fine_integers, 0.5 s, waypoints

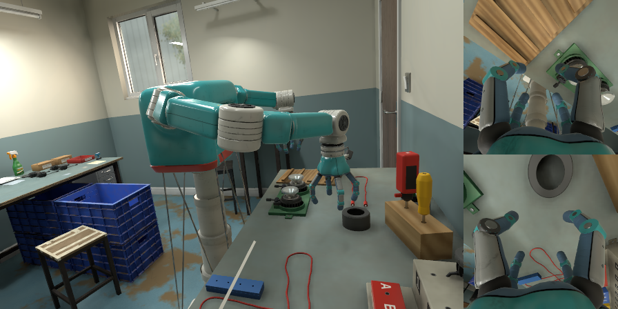R 488 -230 116, -1 -1 -100, 23 -97 1, 90, tips 0 -52 123, 52 0 123, 0 52 123, -52 0 123. L 324 194 167, -1 0 -100, 99 -17 -1, 63, tips 0 38 123, 38 0 123, 0 -38 123, -38 0 123. Base. Camera 473 -1023 453, -31 92 -23, 95 29 -13
48814,-23032,11572,31086,3681,-220,8990,0,-5176,12302,5184,0,12342,0,5154,12290,-5167,0,12330,32361,19439,16678,-23993,-20181,67,6336,0,3829,12307,3838,0,12309,0,-3847,12313,-3817,0,12308,0,0,0

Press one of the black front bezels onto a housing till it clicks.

54831,-17259,7919,31125,3126,-108,9009,0,-5201,12301,5217,0,12340,0,5139,12288,-5126,0,12319,31223,33256,17349,-23957,-20147,71,6386,0,3848,12309,3810,0,12316,0,-3879,12318,-3849,0,12313,2,0,-4
